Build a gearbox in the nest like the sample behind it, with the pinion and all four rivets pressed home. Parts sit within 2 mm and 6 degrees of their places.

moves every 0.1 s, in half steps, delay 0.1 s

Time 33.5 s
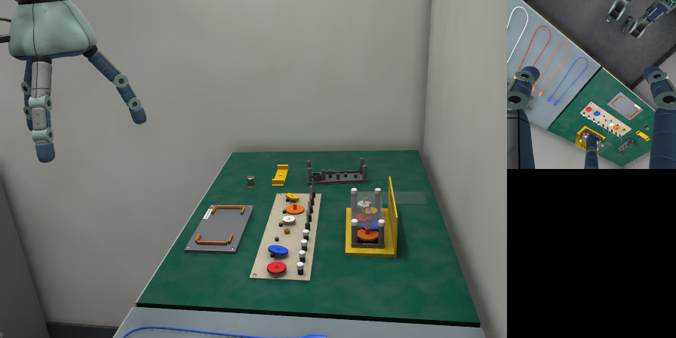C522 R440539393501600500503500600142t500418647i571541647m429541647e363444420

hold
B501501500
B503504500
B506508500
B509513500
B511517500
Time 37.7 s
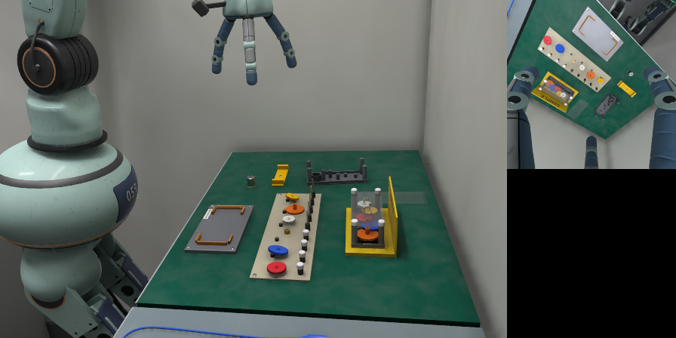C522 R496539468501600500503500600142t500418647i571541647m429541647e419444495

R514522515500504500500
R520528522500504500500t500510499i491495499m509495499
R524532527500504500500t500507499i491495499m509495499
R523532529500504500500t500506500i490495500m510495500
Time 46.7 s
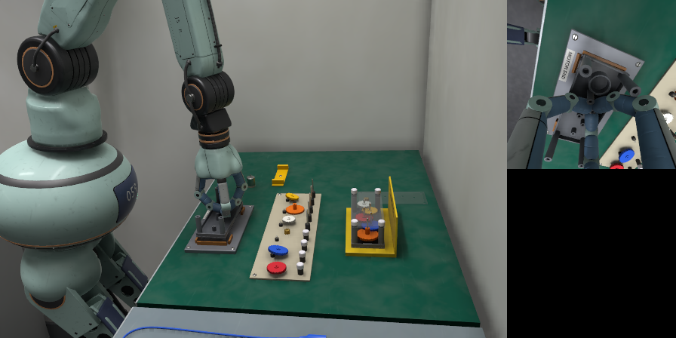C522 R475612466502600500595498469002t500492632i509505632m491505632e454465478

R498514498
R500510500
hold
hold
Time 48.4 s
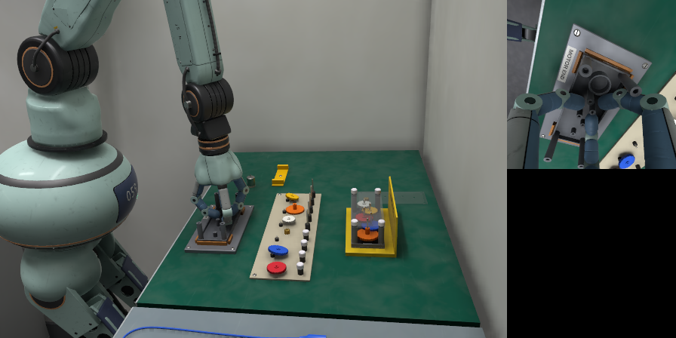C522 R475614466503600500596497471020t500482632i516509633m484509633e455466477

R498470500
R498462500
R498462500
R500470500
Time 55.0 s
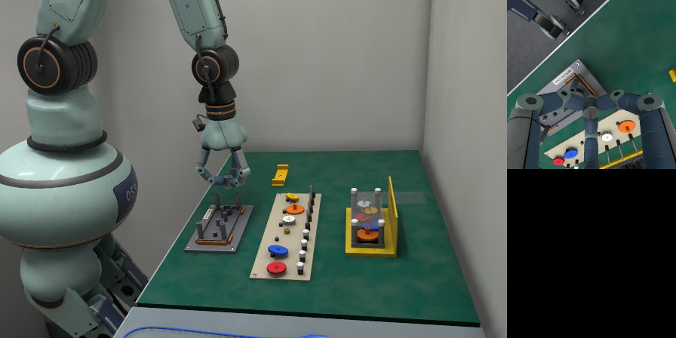C522 R476602478501600501597499525016t500483632i513507632m486508632e448458487

R497528485500488502500
R499520496
R500506500498500500500
hold
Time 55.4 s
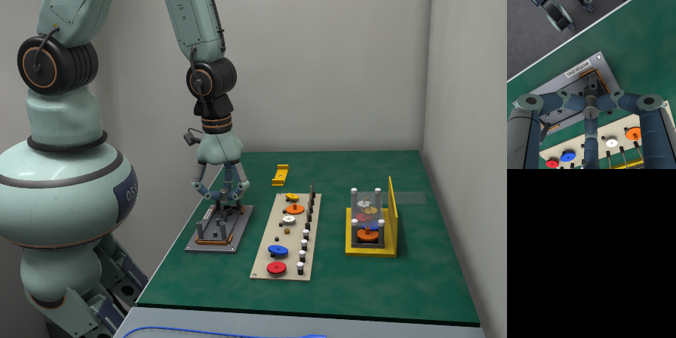C522 R475607475500600501594500533016t500483632i513507632m486508632e451461485

hold
R500508500
R500516500
R500518498
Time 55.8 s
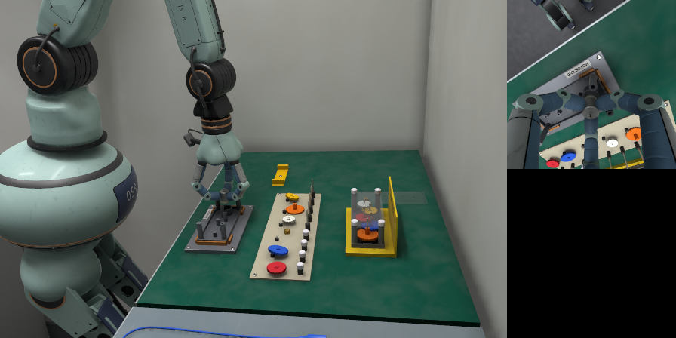C522 R475608475500600500594500533016t500483632i513507632m486508632e452462484

R500518498
R500518500
R500514502
R498510500
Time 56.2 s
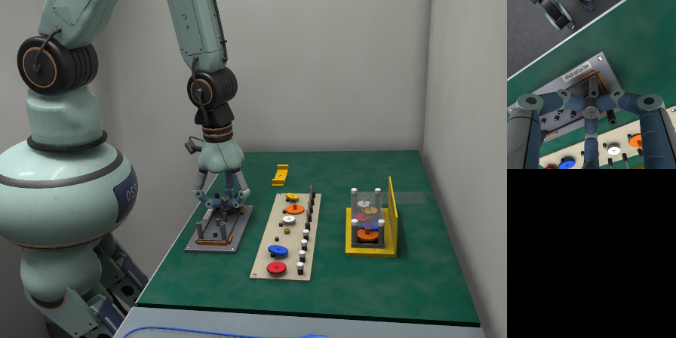C522 R476612475500600500594500533016t500483632i513507632m486508632e455465483

hold
hold
hold
Rt500501500i498499499m502499499
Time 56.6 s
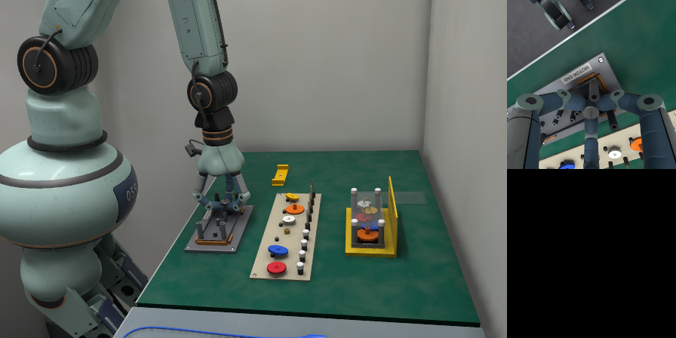C522 R475612474500600500594500533016t500483632i513507632m486508632e456465483

Rt500499500i499500500m501500500
Rt500498500i502501500m498501500
Rt500496500i504502500m496502500
Rt500496500i504502500m496502500
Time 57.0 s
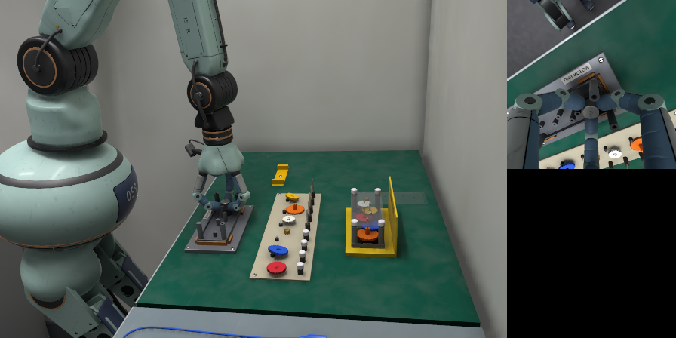C522 R475612474500600500594500533020t500481632i515508632m484509632e456465483

Ri503502500m497502500
Ri503502500m498502500
hold
Rm499501500
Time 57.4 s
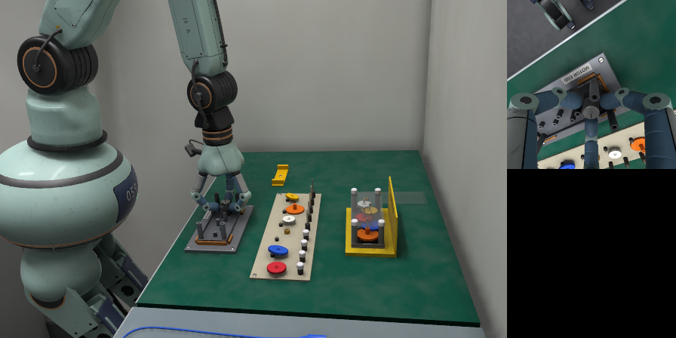C522 R475612474500600500594500533028t500478632i519511633m481511632e456465483

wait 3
R500496500
R500488500
R500480500
R500476500
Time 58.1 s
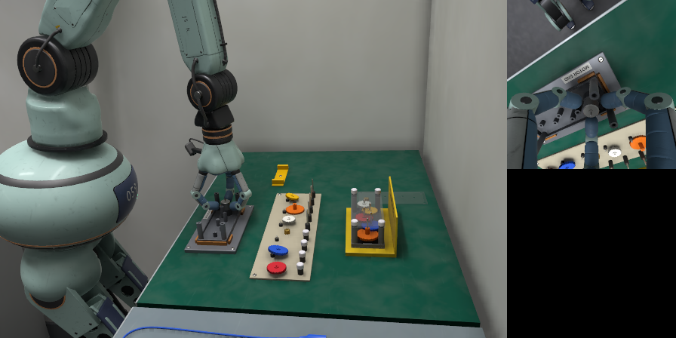C522 R475611474500600500594500533028t500478632i519511633m481511633e454463484

R500478500
R500482500
R500488500
hold
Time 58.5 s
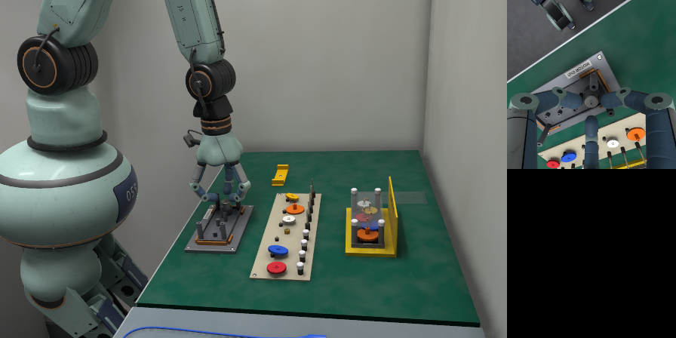C522 R475606474500600500594500533028t500478632i519511633m481511633e450460485

hold
hold
R502486498500504500500t500502500i497499499m503498499
R507472493500512500500t500508496i489494493m511494493
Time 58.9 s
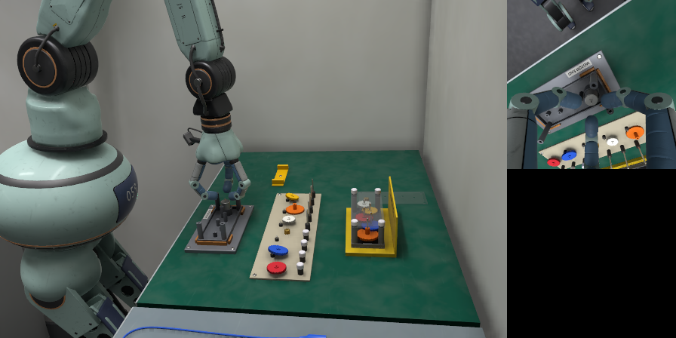C522 R476605474500600500595500532027t500478632i519511632m481511632e449459485

R521472484500522500500t500503499i496498498m504498498
R537478474500532500500t500509495i489494493m511494493
R549484464500538500500t500499501i500500502m500500502
R554490459500538500500t500505498i493496497m507496497
